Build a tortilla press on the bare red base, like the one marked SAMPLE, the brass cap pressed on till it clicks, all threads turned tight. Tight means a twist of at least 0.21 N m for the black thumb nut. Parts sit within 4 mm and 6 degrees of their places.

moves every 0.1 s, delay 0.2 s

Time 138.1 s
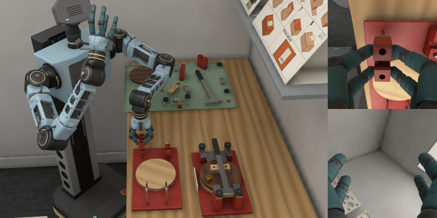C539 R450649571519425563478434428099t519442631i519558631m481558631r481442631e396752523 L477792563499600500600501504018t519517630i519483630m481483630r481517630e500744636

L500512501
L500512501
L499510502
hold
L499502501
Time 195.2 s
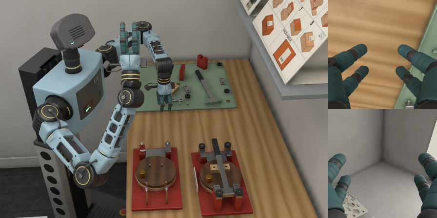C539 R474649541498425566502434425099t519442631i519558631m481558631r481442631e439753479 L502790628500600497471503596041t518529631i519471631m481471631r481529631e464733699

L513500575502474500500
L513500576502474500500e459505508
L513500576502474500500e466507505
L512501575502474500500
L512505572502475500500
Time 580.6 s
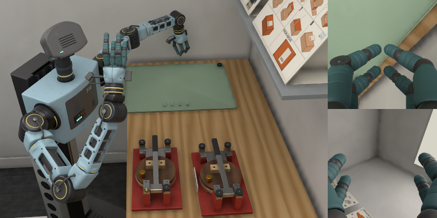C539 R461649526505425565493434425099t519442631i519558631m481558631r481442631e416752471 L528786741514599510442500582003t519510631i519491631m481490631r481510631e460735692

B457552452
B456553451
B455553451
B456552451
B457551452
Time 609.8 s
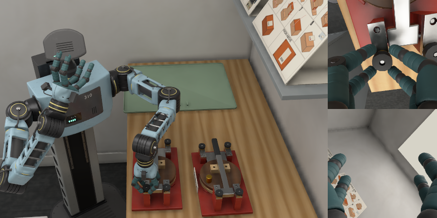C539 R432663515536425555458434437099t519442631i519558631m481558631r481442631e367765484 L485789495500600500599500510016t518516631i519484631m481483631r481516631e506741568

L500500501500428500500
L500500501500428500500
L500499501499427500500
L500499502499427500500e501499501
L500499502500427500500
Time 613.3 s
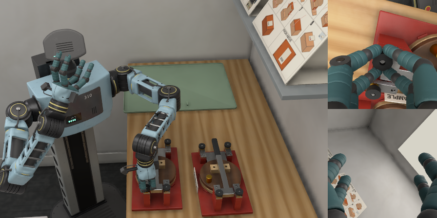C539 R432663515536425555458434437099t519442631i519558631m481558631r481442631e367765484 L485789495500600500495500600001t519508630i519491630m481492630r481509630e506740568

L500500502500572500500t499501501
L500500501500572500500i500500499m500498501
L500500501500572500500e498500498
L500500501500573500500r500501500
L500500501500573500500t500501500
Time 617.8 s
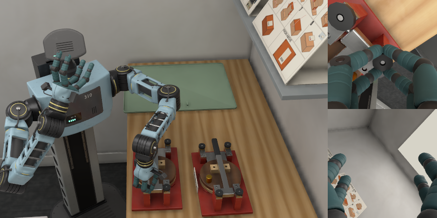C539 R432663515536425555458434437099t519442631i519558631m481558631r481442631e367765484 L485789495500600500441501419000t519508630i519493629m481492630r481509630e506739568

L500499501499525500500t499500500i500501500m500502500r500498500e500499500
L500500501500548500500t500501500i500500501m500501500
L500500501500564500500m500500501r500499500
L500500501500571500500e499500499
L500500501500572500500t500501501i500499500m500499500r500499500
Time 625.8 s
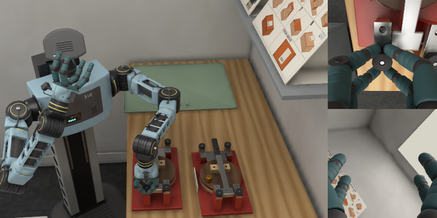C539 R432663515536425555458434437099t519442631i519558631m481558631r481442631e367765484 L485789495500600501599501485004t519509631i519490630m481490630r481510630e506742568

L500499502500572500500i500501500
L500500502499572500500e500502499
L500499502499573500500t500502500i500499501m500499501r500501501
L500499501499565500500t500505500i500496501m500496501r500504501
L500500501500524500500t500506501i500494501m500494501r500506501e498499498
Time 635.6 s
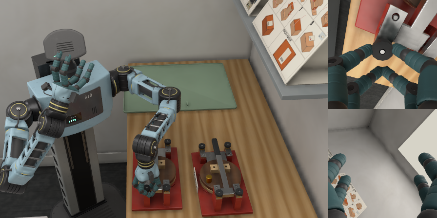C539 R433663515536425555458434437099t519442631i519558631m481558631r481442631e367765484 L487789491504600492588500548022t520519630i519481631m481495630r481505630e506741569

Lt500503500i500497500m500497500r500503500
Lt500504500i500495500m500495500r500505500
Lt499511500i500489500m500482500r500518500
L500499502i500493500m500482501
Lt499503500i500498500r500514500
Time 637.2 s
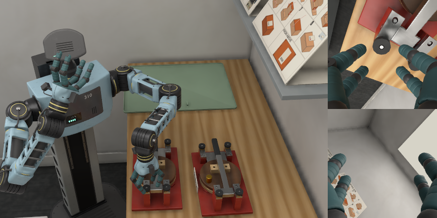C539 R432663515536424555458434437099t519442631i519558631m481558631r481442631e367765484 L486780496504600492584500554057t518537631i519464631m481465631r481536631e510737574

L480485575501501500500
L479485575501502501500e519494542
L479485575
L479486573502502501500
L482488564
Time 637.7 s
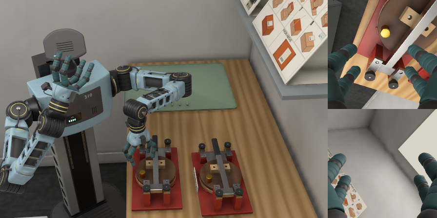C539 R433663515536425555458434437099t519442631i519558631m481558631r481442631e367765484 L477773527505600491586501552069t518543631i519457631m481458631r481543631e520734593

L486491551
L491495531
L495498515
hold
hold
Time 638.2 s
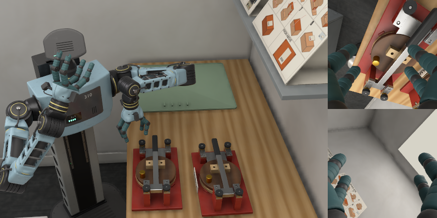C539 R433663516536425555458434437099t519442631i519558631m481558631r481442631e367765484 L470769549504600492586501550069t518543631i519457631m481458631r481543631e523733604

hold
hold
hold
hold
hold
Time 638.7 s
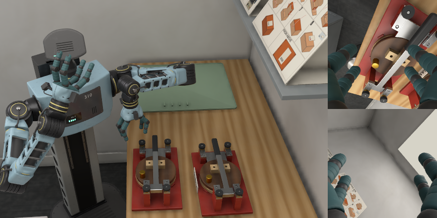C539 R433663515536425555458434437099t519442631i519558631m481558631r481442631e367765484 L470769550504600493586500550069t518543631i519457631m481458631r481543631e523733604

L499500501
hold
L499500501
hold
hold
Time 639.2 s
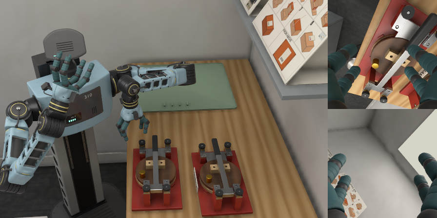C539 R433663515536425555458434437099t519442631i519558631m481558631r481442631e367765484 L470769550504600493586500550069t518543631i519457631m481458631r481543631e523733604

done
